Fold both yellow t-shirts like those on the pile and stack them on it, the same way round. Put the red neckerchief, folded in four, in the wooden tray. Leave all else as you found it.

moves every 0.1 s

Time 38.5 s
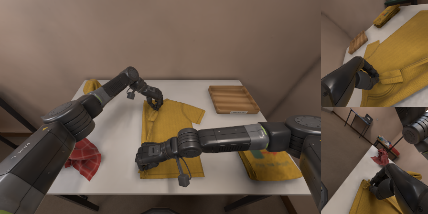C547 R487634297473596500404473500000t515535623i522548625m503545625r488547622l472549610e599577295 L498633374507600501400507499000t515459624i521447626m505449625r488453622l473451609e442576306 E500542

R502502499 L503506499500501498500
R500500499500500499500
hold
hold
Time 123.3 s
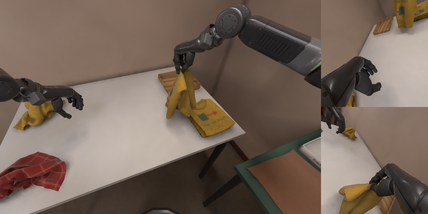C546 R523570365491599507422489561000t513541624i523551626m506553626r487547622l472549609e604540297 L421596336500600500458500409032t515477624i521430625m504429625r487429621l472427609e369550248 E500542

R472501510502511502500e480490510
R472502511502511502500
R473503511502511502500
R473504510502511502500
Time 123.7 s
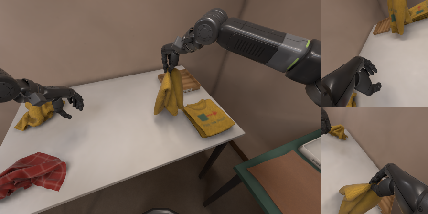C546 R510572371490599511433485573000t513541624i523551626m506554627r487547622l472549609e595538301 L421596336500600500458500409032t515477624i521430625m504429625r487429621l472427609e369550248 E500542

R473503510502511502500
R473503511502511502500
R472505511502511501500
R470506512503510501500
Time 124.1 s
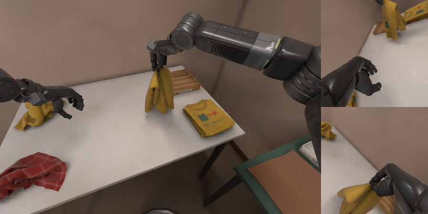C546 R498574376490598515446482582000t513541624i523551626m506554627r487547622l472549609e584537305 L421596336500600500458500409032t515477624i521430625m504429625r487429621l472427609e369550248 E500542

R469507513504510502500e465497509
R468509513504510502500
R470510512504511502500
R475513509503511502500
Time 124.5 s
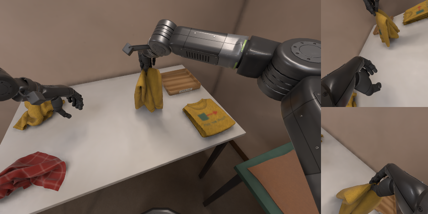C547 R485578381490597521459477588000t513541624i523551626m506554627r487547622l472549609e570536308 L422595335500600500458500409032t515477624i521430625m504429625r487429621l472427609e369550248 E500542

R483515506504510502500
R493516500504507502500
R500519494504504502500
R506522487504501501500
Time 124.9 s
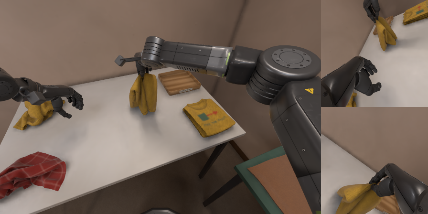C547 R482586381490596526467472590000t513541624i523551626m507554627r487547622l472549609e566540309 L422595335500600500458500409032t515477624i521430625m504429625r487429621l472427609e369550248 E500542

R508525481505500501500
R510526477505500502500e519511499
R509526476504500502500
R509523477503500501500
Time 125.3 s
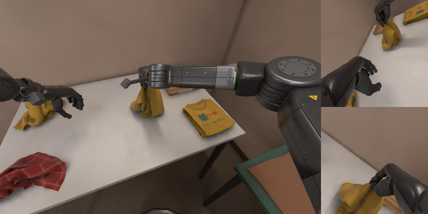C546 R485597373488594533467465588000t513541624i523551626m507554627r487547622l472549609e573545309 L422596336500600500458500409032t515477624i521430625m504429625r487429621l472427609e369550248 E500542

R509523477503500501500
R509521478503500501500
R509521477502500501500
R510520476502500501500
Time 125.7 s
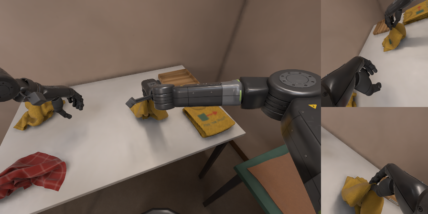C546 R488604365487592536468462587000t513541624i523551626m507554627r487547622l472549609e579552308 L422596336500600500458500409032t515477624i521430625m504429625r487429621l472427609e369550248 E500542

R509519476503500501500e511514497
R509519476503500501500e510514497
R509519476503500501500e509515497
R510519476502500501500
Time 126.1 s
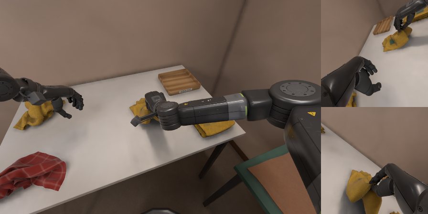C547 R492613355485590540468457585000t513541624i523551626m507554627r487547622l472549609e583558307 L422596336500600500458500409032t515477624i521430625m504429625r487429621l472427609e369550248 E500542

R510518476502500501500 L501498499
R510519475502500501500
R510518475e507516495
R510518474502500501500e506514495
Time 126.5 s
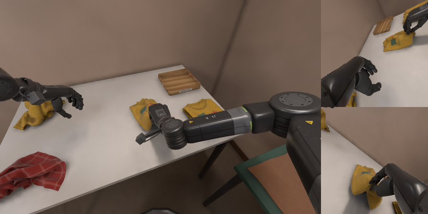C547 R496621345484589542469455584000t513541624i523551626m507554627r487547622l472549609e587565305 L421595336500600500458500409032t515477624i521430625m504429625r487429621l472427609e369550248 E500542

R510517474
R510517473502500501500
R510515475502500501500
R510514476503500501500
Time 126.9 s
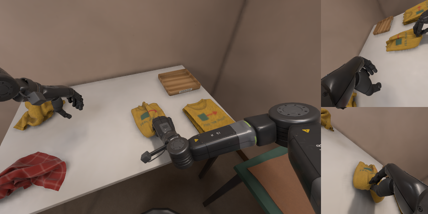C546 R500628335483588545470452582000t513541624i523551626m507555627r487547622l472549609e591572302 L421596336500600500458500409032t515477624i521430625m504429625r487429621l472427609e369550248 E500542

R508511479e503512495
R506508483e501508497
R505505488501500500500e501505498
hold
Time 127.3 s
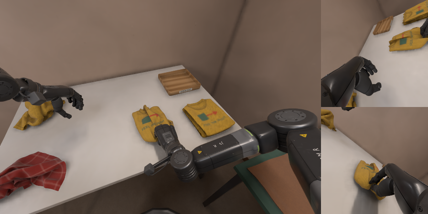C546 R502631329483587547470450581000t513541624i523551626m507555627r487547622l472549609e592576300 L421596336500600500458500409032t515477624i521430625m504429625r487429621l472427609e369550248 E500542

R502501498
R501500499
hold
hold
R501498498499500500500t507533482i496479490m498487493r500502500l499502500
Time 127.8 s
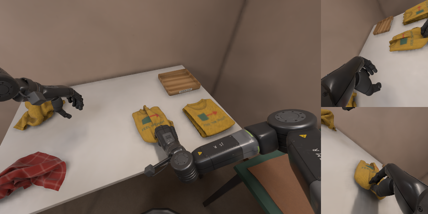C546 R502631329483587547470450581000t513541624i523551626m506555627r487547622l472549609e592576300 L421596336500600500458500409032t515477624i521430625m504429625r487429621l472427609e369550248 E500542

R502498497498500499500t504513494i498499499m498500497r499512501l498510501
R502497497497500499500t503488500i499517501m498511498r499521501l499521501
R502497497497500499500t503478501i499517499m500516499r499522500l501523500
R501497496497500499500t503473502i499522498m500516499r501514499l501515499
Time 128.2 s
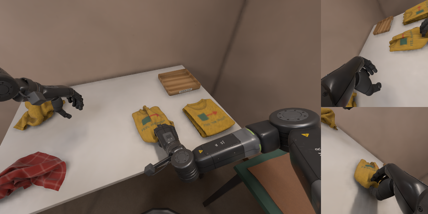C546 R502631328484589543469454583023t515528624i521565626m504567625r486569622l471570610e592575300 L421596336500600500458500409032t515477624i521430625m504429625r487429621l472427609e369550248 E500542

R501497496497500499500t501483501i499513498m500512500r501509499l501508499
R502497497497500499500t500495500i500506500m500506500l501505499
R502497497497500499500m500502500
R502497497497500499500
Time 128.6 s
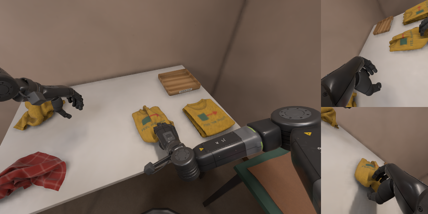C546 R503630327485591539468458585042t515519624i521575625m504575625r487575621l473577609e593574301 L421596336500600500458500409032t515477624i521430625m504429625r487429621l472427609e369550248 E500542

R502497496497500499500t500501500
R502497496497500499500
R502497497497500499500
R501497498
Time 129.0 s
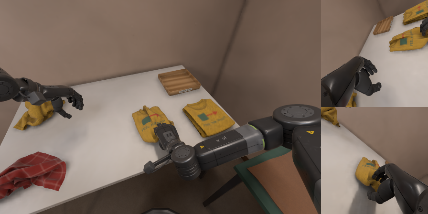C546 R503629325487592536468462587041t515519624i521574625m504575625r487575621l473577609e593572301 L421596336500600500458500409032t515477624i521430625m504429625r487429621l472427609e369550248 E500542

hold
hold
hold
R503495498499498499500 L506500501500501500500
R506489497497496499500e508484500 L512501503500502500500
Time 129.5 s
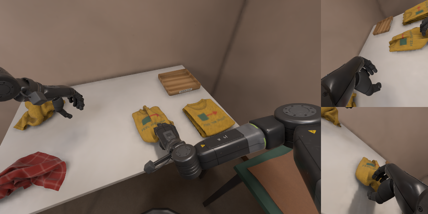C546 R504628325487593534466463587041t515519624i521574625m504575625r487575621l473577609e594572301 L423596336500600500457500410032t515477624i521430625m504429625r487429621l472427609e369550249 E500542

R510482497495493498500 L520502505500503500500
R513478498494491497500 L525504506500504500500
R514475500494489497500 L529504506500505500500
R515475502493487496500 L529505505501505500500
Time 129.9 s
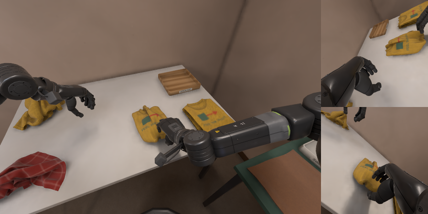C547 R508620324487596525453472584041t515519624i521574625m504575625r487575621l473577609e601560299 L432598339500600500452500413032t515477624i521430625m504429625r487429621l472427609e371550255 E500542

R516476505494485496500e525459485 L528505504501505500500
R517478508496484497500e522461483 L526504503502505499500
R517480511497484497500 L525504501502505499500
R517482513496484497500 L524505499502505498500
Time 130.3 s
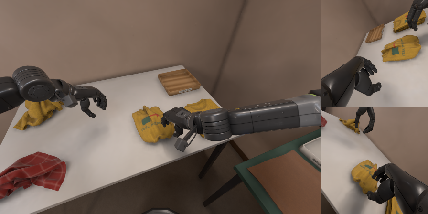C546 R514612328488598516434480573041t515519624i521574625m504575625r487575621l473577609e610545293 L443600340501600502446502416032t515477624i521430625m504429625r487429621l472427609e374550262 E500542

R517482517496484496500 L523504498502505498500
R517483519497484497500e500459489 L521503498502504499500
R515486519498486497500e494464493 L518502497502503499500
R513489519498489498500e491474497 L515502495502503499500
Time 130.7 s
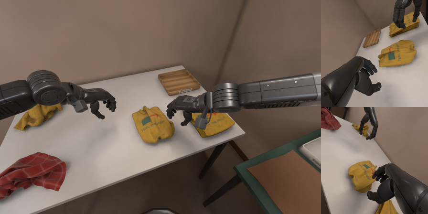C546 R521606335489599510420486558041t515519624i521574625m504575625r487575621l473577609e611529288 L451602340503600505441506419032t515477624i521430625m504429625r487429621l472427609e375551266 E500542

R511492518498490498500e494489500 L512502495502503499500
R512492521498489498500 L511501494501503499500
R512494522498489497500 L510501493501503499500
R511497519498490498500 L509501494501503499500
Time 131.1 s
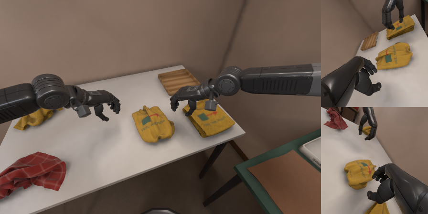C546 R525604344492600505412490547041t515519624i521574625m504575625r487575621l473577609e611530289 L455603337505600506438508422032t515477624i521430625m504429625r487429621l472427609e376552267 E500542

R508497513499492499500 L506500495501502499500
R505498507
R502498502500498500500
hold
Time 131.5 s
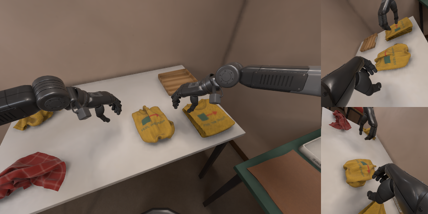C546 R527603347492600504409491541041t515519624i521574625m504575625r487575621l473577609e611536290 L456603337506600507437509423032t515477624i521430625m504429625r487429621l472427609e376552267 E500542

hold
L501499499
R500499499500501500500t500499500i500501500m500501500r500502500l500501500 L502499498t500505500i500494500m500495500r500495500l500494500
R499499497500503501500 L504499496501498499500
R499500495499505502500r500501500e501492498 L506499494501494498500t500505500e499498499
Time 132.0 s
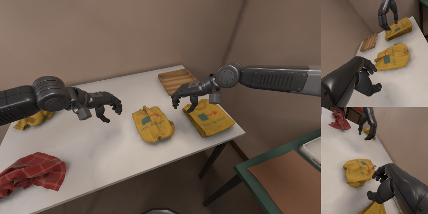C547 R527603347492600504410491542041t515519624i521575625m504575625r487576621l473578609e611536290 L456603336506600507437509423037t515479624i521427625m504427625r487427622l472424609e376552267 E500542

R499501494499507503500t500499500 L508500492501491497500
R497502493499509504500 L512502491502488497500
R496504492499512504500e499492498 L515505490502486496500
R495506492499513505500e498493499 L518506490502485495500
